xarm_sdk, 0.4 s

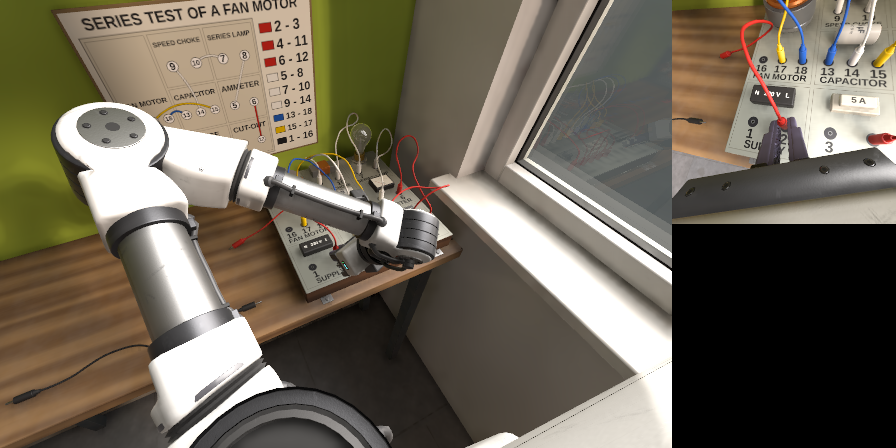R 595 -168 68, 59 27 -76, 41 -91 0, 11. Base. Camera 244 -28 567, 63 -24 -74, -35 -94 0
arm.set_servo_cartesian([594.7, -167.8, 68.1, -179.9, -40.2, 24.3])
arm.set_gripper_position(85)
base.move(0.0, 0.0, 0.0)

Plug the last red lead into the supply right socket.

arm.set_servo_cartesian([595.7, -167.7, 54.5, -180.1, -40.1, 24.4])
arm.set_gripper_position(0)
base.move(0.1, 0.0, 0.0)
